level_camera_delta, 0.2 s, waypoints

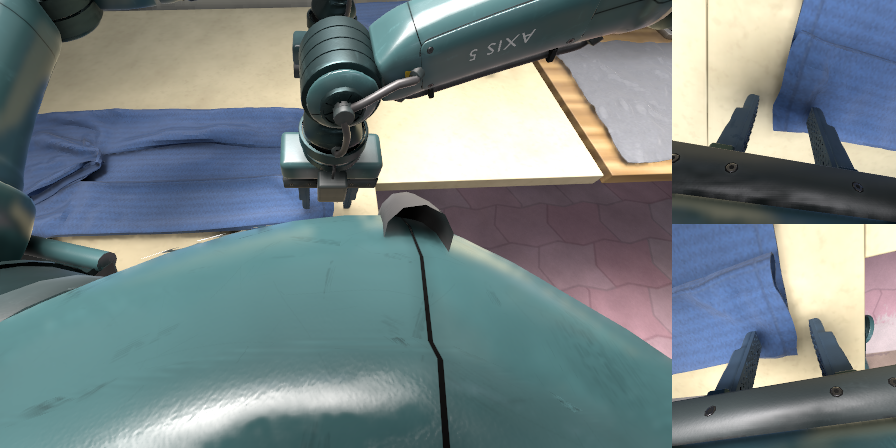R -14 342 223, -8 99 9, 100 7 5, 50. L -17 344 422, -8 100 -2, -100 -8 -4, 50. Base. Head 12 62. Camera 1155, 0 88 47, 100 0 0

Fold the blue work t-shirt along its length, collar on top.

R503499500497500503500 L503499500501500503500 B500500500 E500499
